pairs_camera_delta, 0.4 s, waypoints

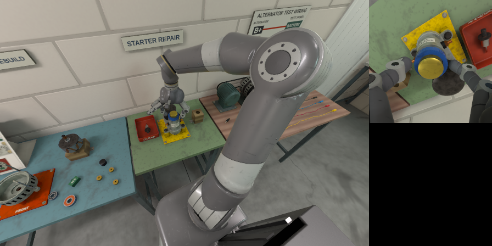R -58 -47 752, -1 64 77, -98 -17 13, 65, tips 0 -45 175, 30 125 157, 0 43 178, -30 125 157. Camera 722, 0 -64 -76

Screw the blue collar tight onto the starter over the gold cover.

position x=-1 y=+0 z=+1 rotation rx=+0.1 ry=-32.2 rz=-38.7 grip=+1 thumb thumb_x=+0 thumb_y=+0 thumb_z=+0 index index_x=+0 index_y=+0 index_z=+0 middle middle_x=+0 middle_y=+1 middle_z=+0 ring ring_x=+0 ring_y=+0 ring_z=+0
